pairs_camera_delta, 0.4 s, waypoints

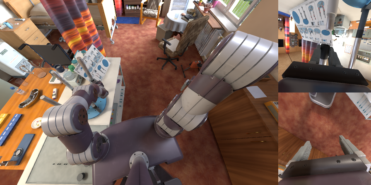R 331 5 606, 0 51 86, -74 -58 34, 94. L -418 -101 841, -65 -49 59, -75 54 -37, 28. Base. Camera 921, 0 -50 -87

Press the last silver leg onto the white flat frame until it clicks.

R: position x=+0 y=+1 z=+0 rotation rx=-0.1 ry=-0.1 rz=+0.0 | L: position x=+1 y=+14 z=+25 rotation rx=+2.4 ry=+1.5 rz=-0.3 grip=-28 | base forward=+0 left=+0 turn_left=+0.0
